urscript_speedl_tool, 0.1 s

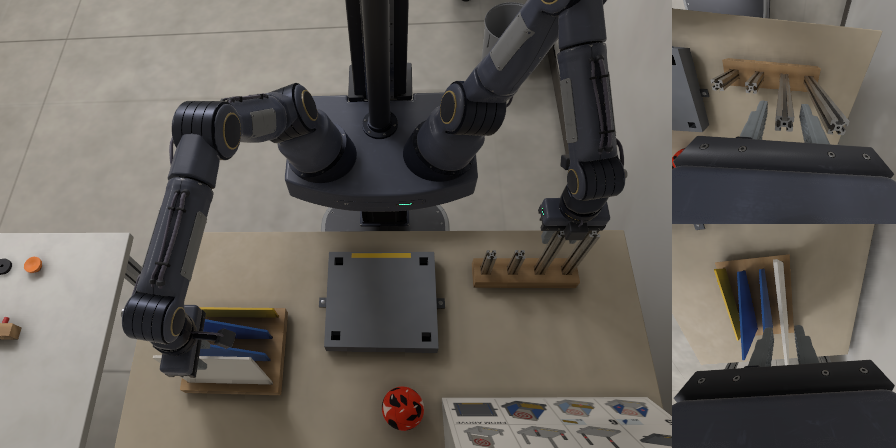R -337 963 242, 0 100 0, -4 0 -100, 27. L 352 1023 477, 0 100 0, 100 0 -4, 42. Base. Camera 2072, -8 89 46, 100 9 0

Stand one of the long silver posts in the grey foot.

speedl(in_tool([0.000, 0.000, 0.000, 0.00, 0.00, 0.00]), a=5) # right
rq_move(193) # right
speedl(in_tool([-0.002, 0.004, 0.048, 0.00, 0.00, 0.00]), a=5) # left
rq_move(158) # left
set_base([0.000, 0.000, 0.00])
